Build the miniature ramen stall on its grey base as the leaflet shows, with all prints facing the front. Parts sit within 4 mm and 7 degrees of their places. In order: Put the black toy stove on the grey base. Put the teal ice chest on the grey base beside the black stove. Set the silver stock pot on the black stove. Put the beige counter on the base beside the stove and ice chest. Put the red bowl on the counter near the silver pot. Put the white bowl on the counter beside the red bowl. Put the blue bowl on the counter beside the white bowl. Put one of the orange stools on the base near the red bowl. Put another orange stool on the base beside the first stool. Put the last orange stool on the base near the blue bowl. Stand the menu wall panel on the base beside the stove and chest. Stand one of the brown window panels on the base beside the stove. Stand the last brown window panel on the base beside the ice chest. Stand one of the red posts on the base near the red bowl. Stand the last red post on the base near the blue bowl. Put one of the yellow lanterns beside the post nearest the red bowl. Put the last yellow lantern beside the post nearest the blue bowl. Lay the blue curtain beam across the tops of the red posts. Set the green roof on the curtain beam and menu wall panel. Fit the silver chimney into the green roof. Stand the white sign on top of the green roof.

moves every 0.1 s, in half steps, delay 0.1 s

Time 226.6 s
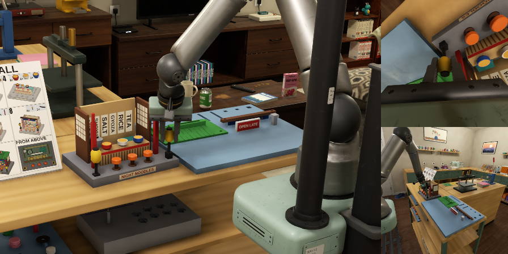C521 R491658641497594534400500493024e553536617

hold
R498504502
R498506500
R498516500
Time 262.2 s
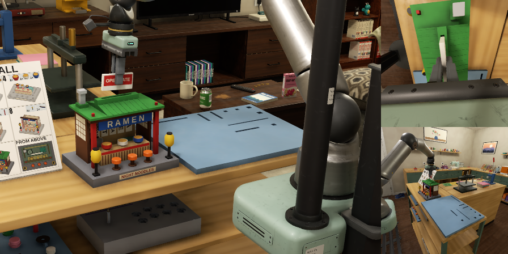C521 R455621644494600495443500582007e544543623

hold
R500500500
hold
R498508498500498500500
R498514498
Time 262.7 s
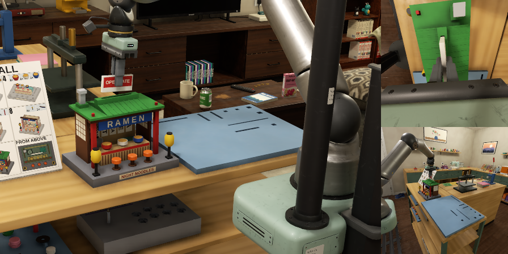C521 R455622644493600496443500582007e544544623

R500514500
R502510502
R505506503
R505504503
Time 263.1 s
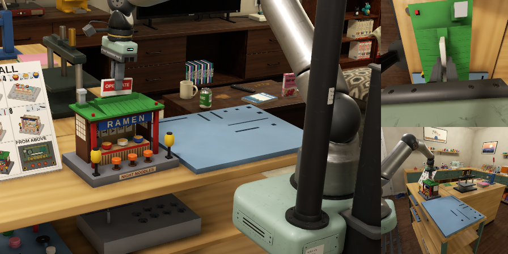C521 R455625644494600495442500582007e544544624

R502504502504500497500
R498504500505500493500
R496506499505500491500
R500510498505500493500
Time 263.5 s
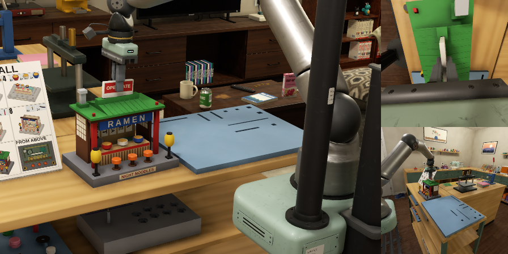C521 R455626644497600498442500582007e541545623

R500512498
R498512498502500498500
hold
hold
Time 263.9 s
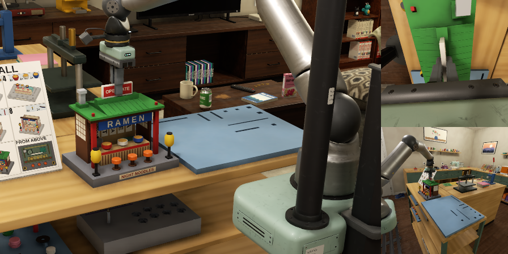C521 R455628644500600500442500582007e540546622

hold
R500504500500500500513
hold
hold
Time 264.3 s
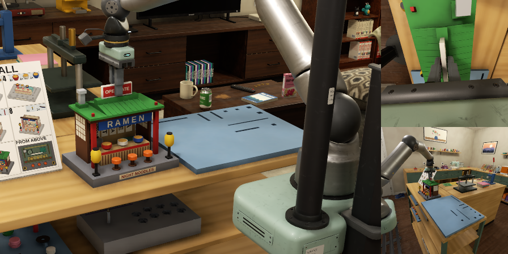C521 R455628644500600500442500582020e540546622

hold
R500500500
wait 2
R500480500
R502460500
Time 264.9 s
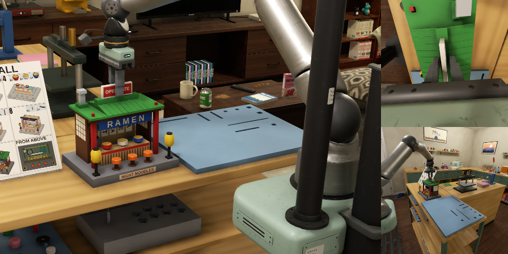C521 R455627644500600500442500582020e540545622

R508450497
R519446491
R541438477
R565430464
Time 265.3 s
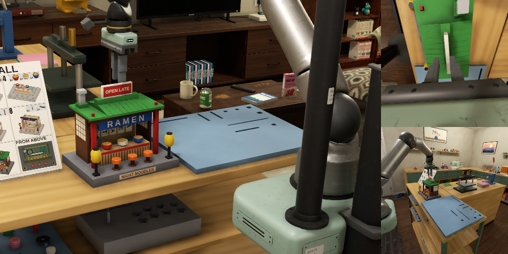C521 R459614641500600500442500582020e546539618

R580426458
R583426455500500500540
R582436455498500500540
R572450459498500498540
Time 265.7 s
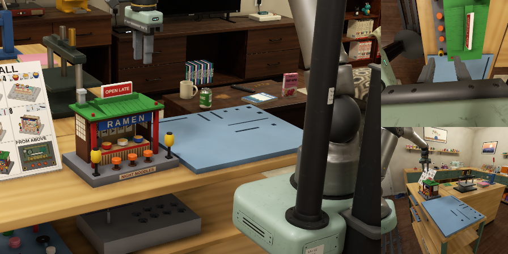C521 R475600633499600500442499582053e558529607

R554478470500500498540
R535502482500500498532
R517508493
R504504499
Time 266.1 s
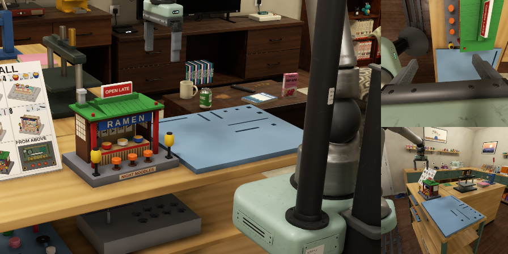C521 R485597627500600500442500582110e568523594

hold
hold
hold
hold
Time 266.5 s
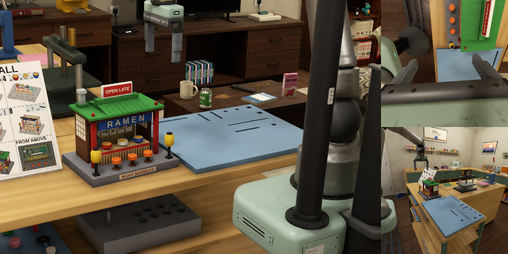C521 R485597627500600500442500582110e568523594

hold
hold
hold
hold
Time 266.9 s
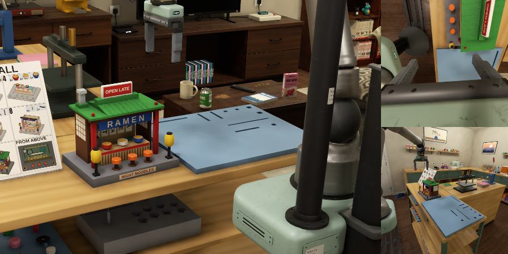C521 R485597627500600500442500582110e568523594

done
